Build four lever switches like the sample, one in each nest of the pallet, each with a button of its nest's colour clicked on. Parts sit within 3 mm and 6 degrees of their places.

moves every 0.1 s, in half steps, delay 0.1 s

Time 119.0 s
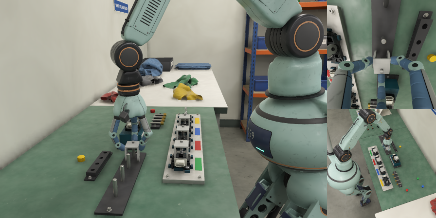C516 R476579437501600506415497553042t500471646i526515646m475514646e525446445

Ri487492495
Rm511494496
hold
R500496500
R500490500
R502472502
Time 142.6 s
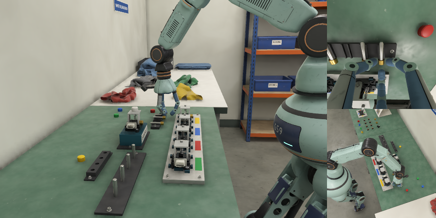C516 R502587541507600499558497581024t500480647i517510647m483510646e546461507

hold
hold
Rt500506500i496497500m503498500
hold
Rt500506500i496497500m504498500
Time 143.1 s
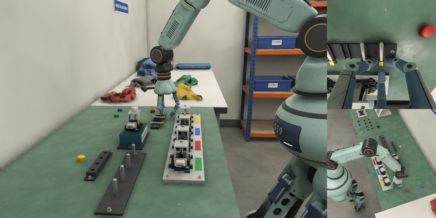C516 R502587541507600499558497581023t500480647i517510647m483510646e546461507

Ri495497500m504498501
Rt500501499i500500499m504498500
Rt500502499i498499499m502499500
Rt500507497i494496496m504497497
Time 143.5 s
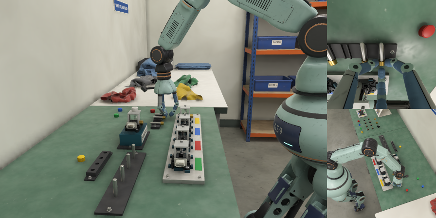C516 R502587541507600499558497582015t500484648i514509648m488507647e546461507

Rt500511495i488492494m508495494
Rt500511495i487492493m509494494
Rt500509496i490493495m505497497
Ri492492495
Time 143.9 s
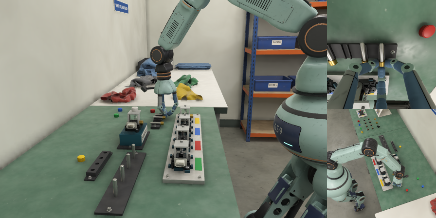C516 R502587541507600499558497582007t500486647i512509646m495503642e546461507

Ri491491495
Rt500510496i490490494m502499499
Rt500508496i492491495m501500500
R500494500
R500484500t500510495i491490494m502499499
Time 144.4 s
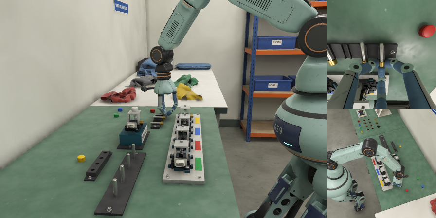C516 R502587541507600499558497582007t500486647i512509646m495503642e546461507

R502460498
R505436495500502500500
R514416480i491489494
R527410464
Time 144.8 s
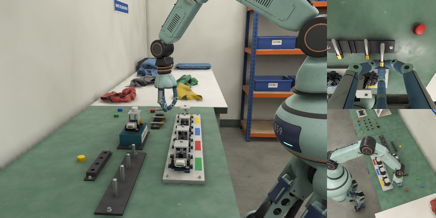C516 R502579541506600499558497581006t500486647i512509646m496503642e549456505

R541424440500500502500t500510495i490488493m503499498
R555446420t500511495i489487492m504498497
R565472408500502502500
R567490404500502502500
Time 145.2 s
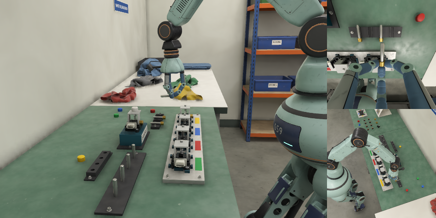C516 R510563529505600500559497581006t500486647i512509646m496502642e559439495

R570498401500500502500
R569498404500500502500
R567500406500502502500
R561504415i490486493
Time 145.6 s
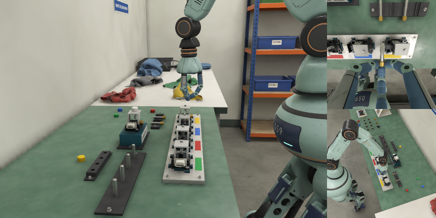C516 R525562508502600500559498581006t500486647i512509646m496502641e569429484

R549518429
R538536448498500502500
R524564466
R513580482500502502500
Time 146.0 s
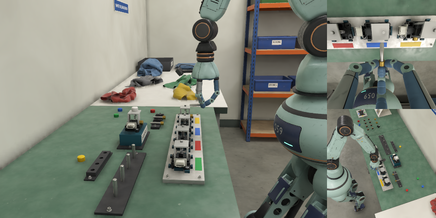C516 R536566492501600500560499580006t500486647i512508647m496502641e573426478

R506576491
R503558496
R502532498
R502516500
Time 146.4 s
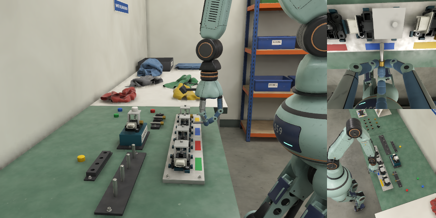C516 R538581489500600500560500580006t500486647i512508647m496502641e560435480

R500506500i490486492m503499499
hold
hold
hold
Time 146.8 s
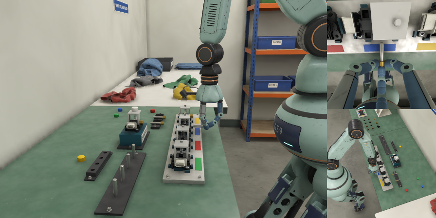C516 R538584489500600500560500580006t500486647i513508647m496502642e558437480

hold
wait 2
R494500497500498502500
R490500496499498504500
R488500498
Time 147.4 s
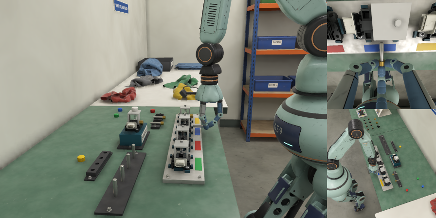C516 R538583489499600500560501580006t500486647i513508647m497502642e558437480

R490500500
R492500501
R494502499
R494502499
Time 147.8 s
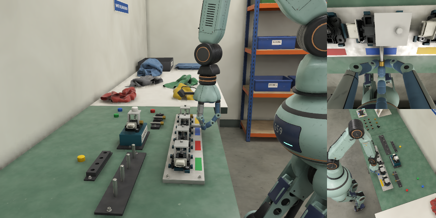C516 R536584489498600499560501580006t500486647i513508647m497502642e558437480

R494502501
R494500501
R494500501
R492500501
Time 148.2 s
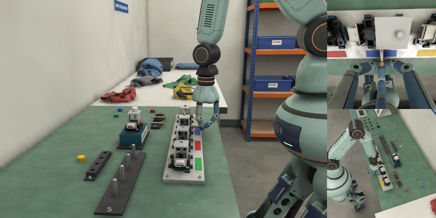C516 R534584489498600499560501580006t500486647i513508647m497502642e557438480

R492500501
hold
hold
hold
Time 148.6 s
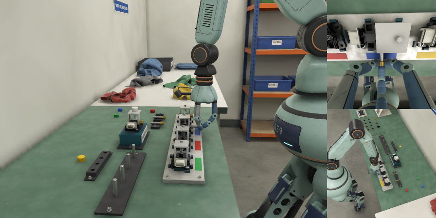C516 R533584489498600499560501580006t500486647i513508647m497502642e557438480

R494498501
R489498502
R486500502
R486500500
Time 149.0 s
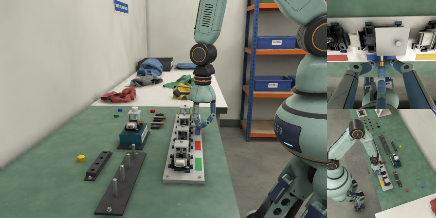C516 R532584489498600500560501580006t500486647i513508647m497502642e557438480

R488500500
R492500501t500508496i491491494m501499499
Rt500503499i497496499m501500500
Rt500499500i501500500m499501500
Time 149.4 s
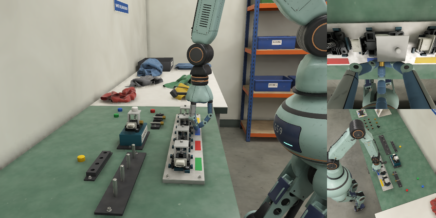C516 R529584489498600499560501580006t500486647i512508647m496502642e556439480

Rt500497500i503501500m497502500
Rt500496499i504502499m496502500
hold
Rt500498500i502501500m497502501
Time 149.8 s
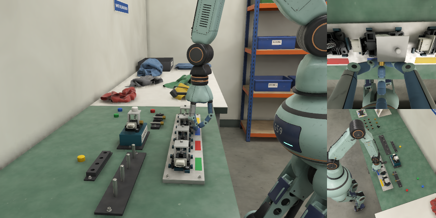C516 R529584489498600499560501580013t500482647i515510647m494504642e556439480

Rm495503502
Ri500499500m493504503
R506500501m493504503
R512500500m495503503
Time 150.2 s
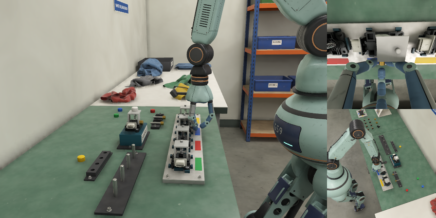C516 R529584489498600499560501580019t500481647i517510647m488507644e556439480

R518498501
R520498503m498501501
R517498509
R509500516
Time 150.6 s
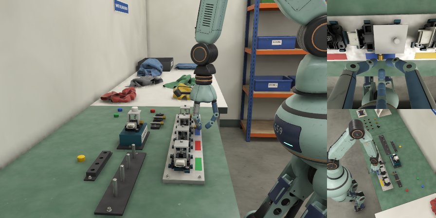C516 R533583490498600499560502580022t500481647i517510647m484509646e557438481

R499500518
R491500515
R484500509
R479500504
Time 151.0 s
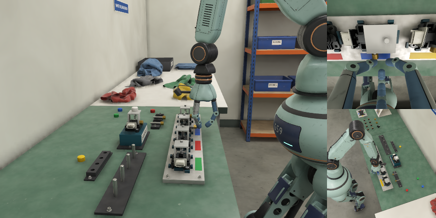C516 R533583493498600499560502580022t500481647i517510647m484510646e557438482

R479502502
R487502502
R494500501
hold
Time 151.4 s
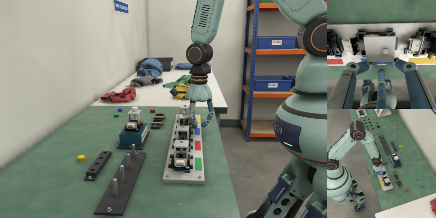C516 R529583494499600499560501580022t500481647i517510647m484510646e556439483

hold
hold
R502500500t500499500
R504498499
R504492499
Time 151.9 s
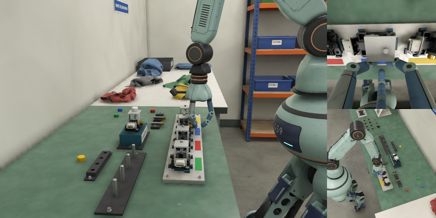C516 R529583494498600500560501580022t500481647i517510647m484510646e556439483

R502482500t500499500i501500500m499500500
R497458504
R492436511500500498500
R479430529
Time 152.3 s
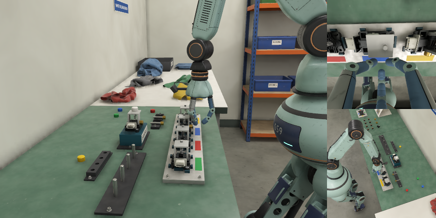C516 R529579494498600500560501580023t500480647i517510647m483510646e560435482

R461438550499498496500
R441460573499498494500
R427484591499498494500
R424506598501500494500
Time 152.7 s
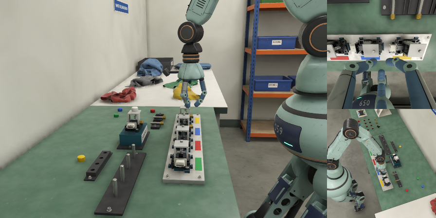C516 R522566504501600499559500581024t500480647i518510647m483510646e565431484

R426520597501500494500
R434538586501498496500
R445552572500498498500
R463558548500500498500
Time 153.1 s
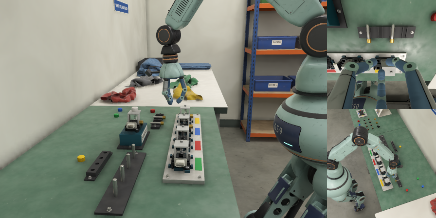C516 R506569524506600499558497581024t500480647i518510647m483510646e555444495

R479552525
R492536509502500500500
R498518502
hold
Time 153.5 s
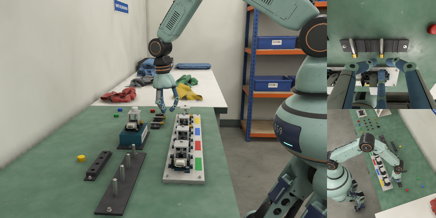C516 R501580532508600499558496581024t500480647i518510647m483510646e548455501

R500502500
hold
hold
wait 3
R500512498
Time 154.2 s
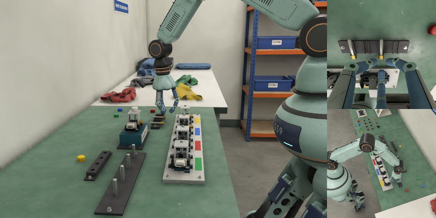C516 R501581532507600499558496581024t500480647i518510647m483510646e547455501

R498524498
R498526500
R498522500
R500518500
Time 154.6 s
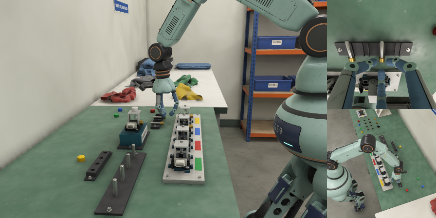C516 R500585531507600499558496581024t500480647i518510647m483510646e546458502

R500514500
hold
hold
Rt500505500i496498500m504498500
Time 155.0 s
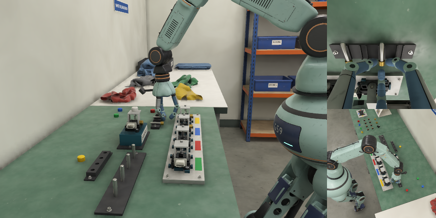C516 R500587531507600499558496581023t500480647i517510646m483510646e545460502

hold
Rt500505500m504498500
Rt500505500i496497500m504498500
Rt500500499i500499500m504498500
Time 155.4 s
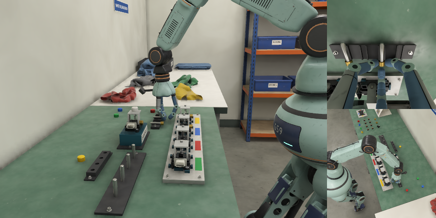C516 R500587531507600499558496581016t500484647i515509647m487508647e545460502

Rt500504498i495496497m504498498
Rt500508496i490493494m508495495
Rt500512494i486491491m511493492
Rt500511495i487491492m509495494
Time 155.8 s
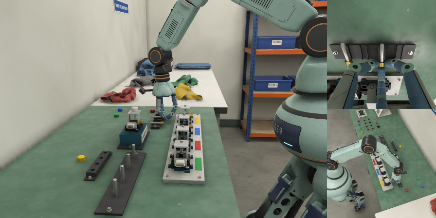C516 R500587531507600499558496581009t500486646i513509646m493504644e545460502

hold
Ri488490493m504498498
Rt500507497i492492495m500500501
hold
Ri492491495m501500499
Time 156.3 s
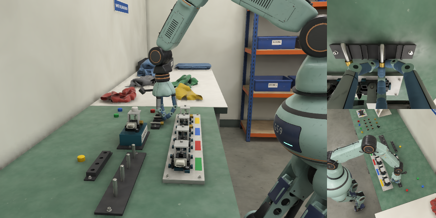C516 R500587531507600499558496581007t500487646i512509646m495503643e545460502

R502494500t500507497
R502484500
R500460498
R504434490
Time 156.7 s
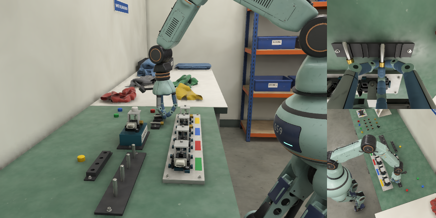C516 R501585531507600499558496581007t500486646i512509646m495503642e546458502

R513414474500500502500
R522410453t500508496i492490495m502499499
R533426427t500509496i491489494m503499499
R540450408500500500500t500510495i490488493m504498498
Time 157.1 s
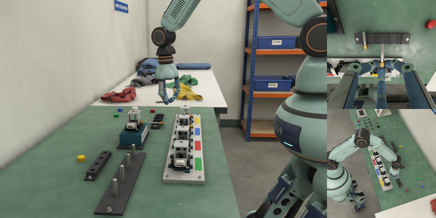C516 R504567524506600500558497581007t500486646i512509646m495503642e553445496

R546472396500500502500i489488493m505498498
R549488391500502502500t500510495
R549496391500502502500
R549498391
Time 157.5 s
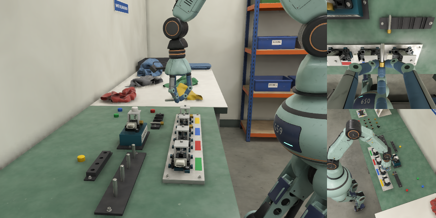C516 R514562501504600500559498581006t500487646i512509646m496503642e563433483

R550500389500500502500
R550500389
R549500395498500502500i489487492
R548504397498502502500
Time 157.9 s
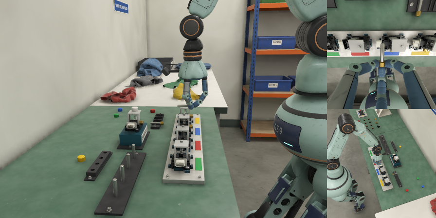C516 R525562477502600501559498581006t500487646i512509646m496503642e570427472

R540518412500502502500
R530536430
R520562453
R513580470498500502500
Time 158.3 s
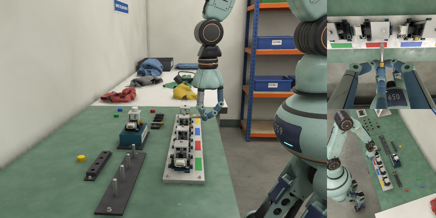C516 R533567460501600501560499580006t500486646i513508646m496503642e572426464

R507578485
R503558494
R502536498t500511495i490487492m503498498
R502518500
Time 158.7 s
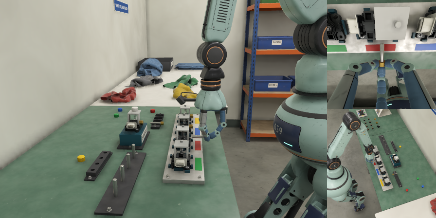C516 R535582457500600500560500580006t500487646i513508646m496503642e559436461

hold
hold
hold
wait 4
R494500497500500502500
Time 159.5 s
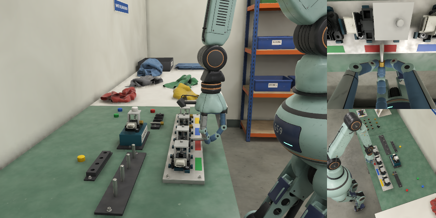C516 R535584457500600500560500580006t500486646i513508646m496503642e557437460

R490500496499500504500i490486493m502499499
R488500498
R490500500
R492502501
